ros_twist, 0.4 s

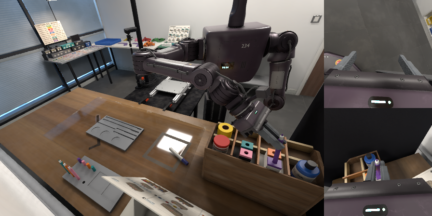R 601 0 1213, 51 68 -53, 78 -62 -4, 11. L 18 271 614, -20 66 -72, 71 60 36, 110. Base. Camera 906 -270 1576, -79 -13 -60, -9 99 -10

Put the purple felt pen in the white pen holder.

right_twist: {linear: {x: 0.009, y: 0.021, z: -0.008}, angular: {x: -0.20, y: 0.08, z: 0.00}}
right_gripper: {position: 0.000}
left_twist: {linear: {x: 0.000, y: 0.001, z: 0.000}, angular: {x: 0.00, y: 0.00, z: 0.00}}
left_gripper: {position: 0.110}
cmd_vel: {linear: {x: 0.000, y: 0.000}, angular: {z: 0.000}}
